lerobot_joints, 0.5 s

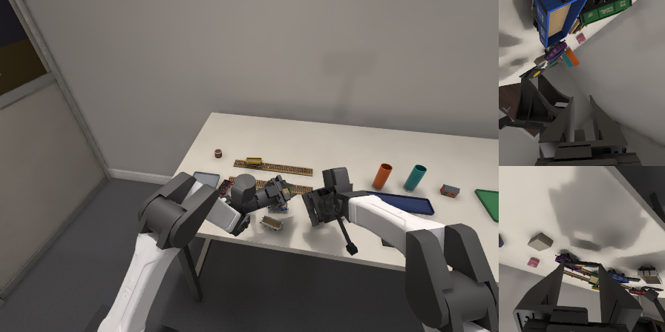R joints 25 46 77 18 92 -11, 581 -67 49, 59 25 -77, -54 83 -14, 61. L joints 18 45 108 -64 57 -26, 607 40 119, 63 -78 1, 69 56 45, 28. Camera 35 23 714, 72 20 -66, 27 -96 0
{"right_j1.pos": 25.4, "right_j2.pos": 45.7, "right_j3.pos": 76.6, "right_j4.pos": 18.0, "right_j5.pos": 91.6, "right_j6.pos": -10.8, "right_grip.pos": 81, "left_j1.pos": 18.1, "left_j2.pos": 45.3, "left_j3.pos": 107.6, "left_j4.pos": -64.0, "left_j5.pos": 56.8, "left_j6.pos": -26.2, "left_grip.pos": 37}

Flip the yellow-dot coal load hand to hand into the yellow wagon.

{"right_j1.pos": 15.8, "right_j2.pos": 43.4, "right_j3.pos": 71.1, "right_j4.pos": 38.7, "right_j5.pos": 72.0, "right_j6.pos": -46.0, "right_grip.pos": 76, "left_j1.pos": 22.8, "left_j2.pos": 49.4, "left_j3.pos": 104.1, "left_j4.pos": -65.7, "left_j5.pos": 49.3, "left_j6.pos": -54.5, "left_grip.pos": 37}
